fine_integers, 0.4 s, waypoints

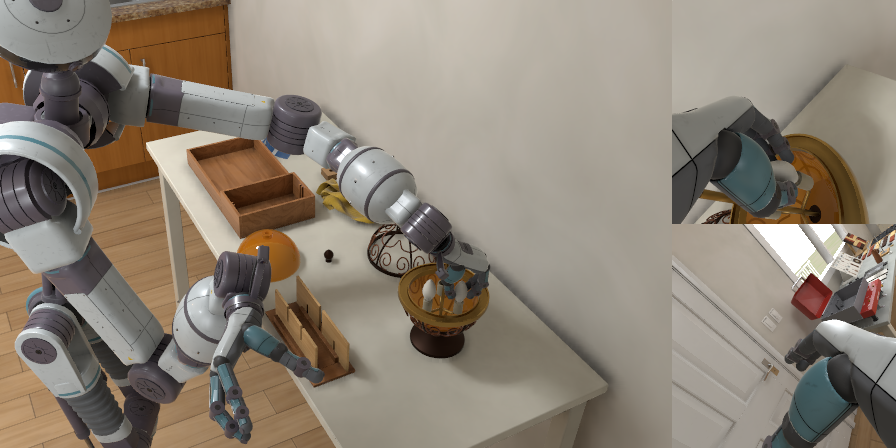R 489 -589 479, 69 -68 -25, -70 -72 0, 119, tips 21 -14 152, 30 130 154, 6 130 155. L 866 4 182, -6 17 -98, -95 -33 0, 23, tips 21 -38 152, 33 -81 154, 8 -82 154. Base. Camera 558 -1369 1379, 1 80 -59, 100 1 2
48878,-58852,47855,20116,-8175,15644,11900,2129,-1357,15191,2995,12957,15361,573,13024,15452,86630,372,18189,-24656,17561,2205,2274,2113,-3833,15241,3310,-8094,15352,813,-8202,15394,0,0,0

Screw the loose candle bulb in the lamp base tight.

48983,-58766,47870,20114,-8177,15625,11900,2124,-1353,15192,2996,12954,15362,572,13023,15453,86677,628,18076,-20346,22181,1759,2251,2083,-3765,15255,3249,-8113,15369,813,-8292,15393,7,14,2
